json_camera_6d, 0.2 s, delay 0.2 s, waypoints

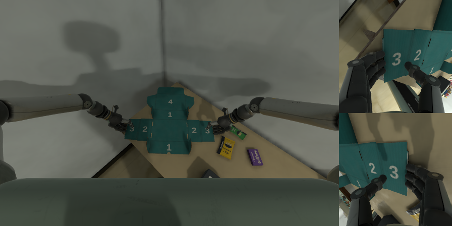R 270 101 820, -49 46 74, 87 29 39, 42, tips 0 -30 144, 23 31 147, 0 30 147, -23 30 147. L -269 88 828, 49 48 72, 87 -25 -43, 43, tips 0 30 145, 23 -32 147, 0 -30 147, -23 -30 147. Base. Head 0 57. Camera 774, 0 -54 -84
{"right": {"position": [0.270, 0.101, 0.820], "rotation": [0.035, -0.840, 0.542, 0.872, 0.290, 0.393], "gripper": 0.042, "thumb": [0.000, -0.030, 0.144], "index": [0.023, 0.031, 0.147], "middle": [0.000, 0.030, 0.147], "ring": [-0.023, 0.030, 0.147]}, "left": {"position": [-0.269, 0.088, 0.828], "rotation": [0.025, -0.840, 0.542, 0.869, -0.249, -0.428], "gripper": 0.043, "thumb": [0.000, 0.030, 0.145], "index": [0.023, -0.032, 0.147], "middle": [0.000, -0.030, 0.147], "ring": [-0.023, -0.030, 0.147]}, "base": [0.000, 0.000, 0.000], "head": [0.000, 0.995]}

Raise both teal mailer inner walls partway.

{"right": {"position": [0.256, 0.093, 0.805], "rotation": [0.025, -0.837, 0.547, 0.902, 0.254, 0.348], "gripper": 0.031, "thumb": [0.000, -0.030, 0.144], "index": [0.023, 0.029, 0.147], "middle": [0.000, 0.030, 0.148], "ring": [-0.023, 0.031, 0.148]}, "left": {"position": [-0.255, 0.079, 0.811], "rotation": [0.034, -0.836, 0.548, 0.899, -0.214, -0.383], "gripper": 0.032, "thumb": [0.000, 0.030, 0.145], "index": [0.023, -0.028, 0.147], "middle": [0.000, -0.030, 0.147], "ring": [-0.023, -0.030, 0.147]}, "base": [0.000, -0.001, 0.001], "head": [0.000, 0.994]}
